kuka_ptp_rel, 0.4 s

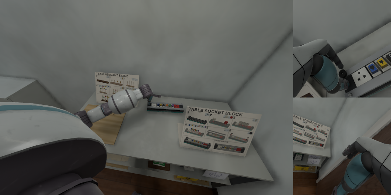R joints -56 51 130 138 117 -101 15, 150 -496 589, 0 0 -100, 100 0 0, 119, tips 21 -14 152, 30 130 154, 6 130 154. L joints 29 45 -25 107 16 -80 59, 662 384 66, 1 1 -100, -88 -48 -2, 21, tips 20 -28 154, 23 -86 155, 9 -54 92. Torso joints 547. Base. Head 34 44. Camera 124 48 730, 59 40 -70, 56 -83 0

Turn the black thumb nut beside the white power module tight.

R: PTP_REL {A1 -0.04, A2 0.10, A3 0.58, A4 0.25, A5 0.35, A6 -0.14, A7 0.40}
L: PTP_REL {A1 1.54, A2 -5.48, A3 0.81, A4 -1.49, A5 -7.74, A6 -12.06, A7 11.60}
L: GRIP(17.3)
L: SET_thumb({thumb_x 0.8, thumb_y -2.2, thumb_z 0.0})
L: SET_index({index_x -0.1, index_y 1.0, index_z 0.5})
SET_base({forward 0.2, left -0.3, turn_left -0.08})
